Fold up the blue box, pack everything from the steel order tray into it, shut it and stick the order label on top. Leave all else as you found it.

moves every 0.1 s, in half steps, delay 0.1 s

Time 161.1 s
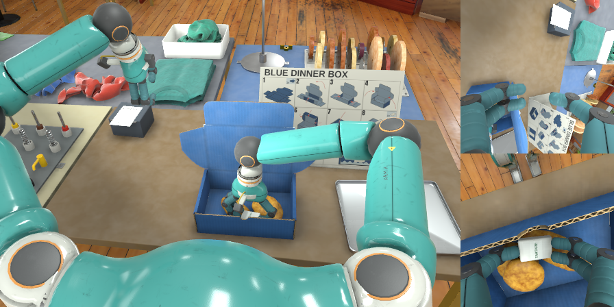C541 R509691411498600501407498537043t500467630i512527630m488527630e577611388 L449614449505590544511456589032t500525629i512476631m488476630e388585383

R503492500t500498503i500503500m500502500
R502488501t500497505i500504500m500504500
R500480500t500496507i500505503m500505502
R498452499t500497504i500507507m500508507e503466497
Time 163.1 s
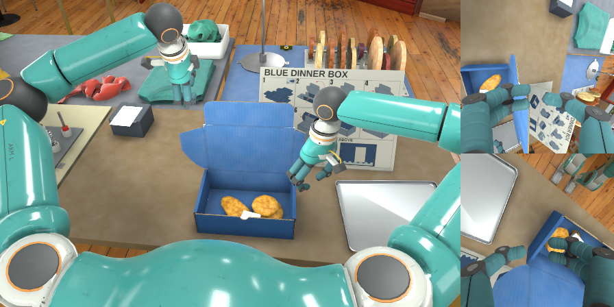C541 R550660412492600504415496448031t500475629i512523631m488524631e610595364 L477614446505590544511456589018t500518628i512483630m488482629e405583391

R575498573506430502500 L594504489
R572504579506430502500 L591516489t500501501
R567500582507430501500 L583520490500500500500e572496509
R541494586507430501500 L551514494
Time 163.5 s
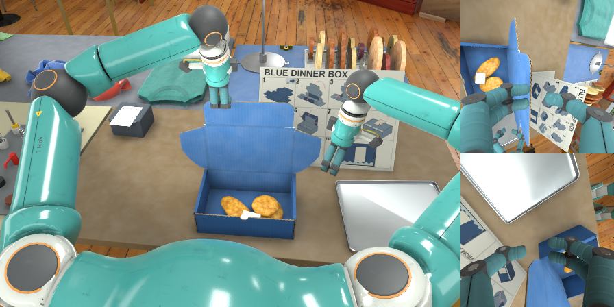C541 R567659428488599503452497412030t500476629i512523631m488523631e612598362 L497616444505590543511456589021t500520629i512482631m488481630e423582396

R513490586507436501500e449510556 L517504496
R497490556506460500500
R496496520
hold
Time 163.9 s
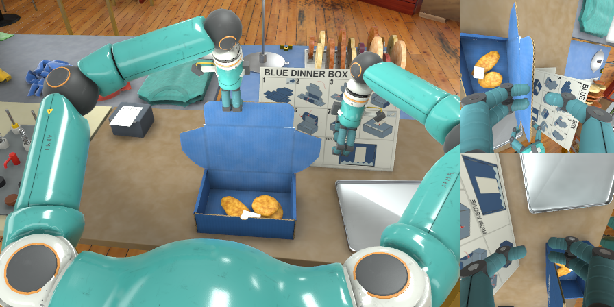C541 R570658442486599501487499401030t500476630i512523631m488523631e604601371 L501617443505590543511456589022t500520630i512482631m488481630e429581396

hold
L500518500497500500500
L499536502493500502500
R497500500500498500500 L499540502494500500500
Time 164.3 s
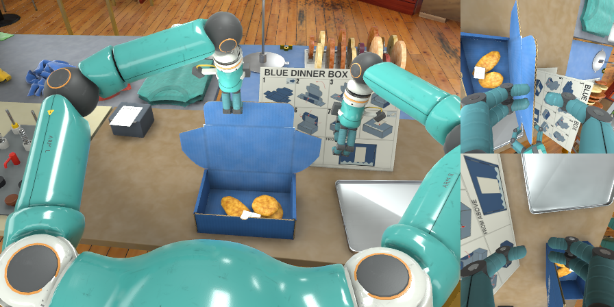C541 R570658442486599502487500401030t500476629i512523631m488523631e604601372 L501620443505591542511458590022t500520630i512482631m488481630e428582396

L501532498
L501520498
hold
L500500500
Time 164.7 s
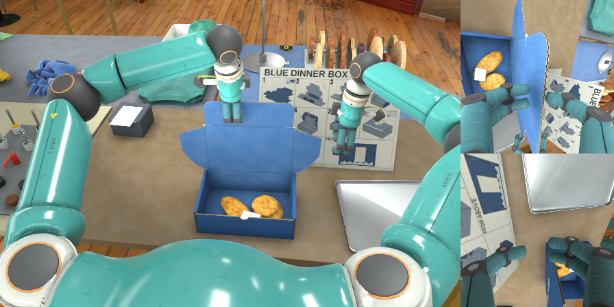C541 R570658442486599502488500401030t500476629i512523631m488523631e604601372 L502626443505591541511459591022t500520630i512482631m488481630e428585398

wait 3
L500506503t500494500i500505500m500505500
L500512503
L500510503i500505500m500505500
Lt500497500i500505500m500505500
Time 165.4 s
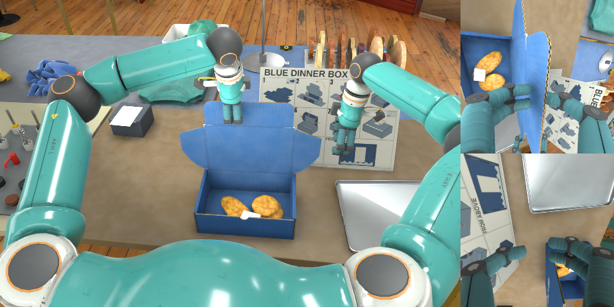C541 R570658442486599502488500401030t500476629i512523631m488523631e604601372 L502627443505591541511459591013t500515630i512485631m488485630e428586398

Lt500497500i500505500m500505500
Lt500497500i500505500m500505500
Lt500496500i500505500m500505500
Lt500496499i500501499m500505500
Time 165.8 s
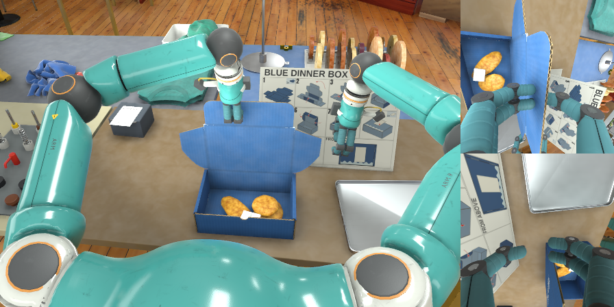C541 R570658442486599502488500401030t500476629i512523631m488523631e604601372 L502627443505591541511459591005t500512630i512490631m488491630e428586398

Lt500500499i500501499m500500499
L500502500t500496496i500504497m500503497
L500502500t500492494i500507496m500507496
Lt500489492i500509495m500508495
L500500497504500501500m500508496
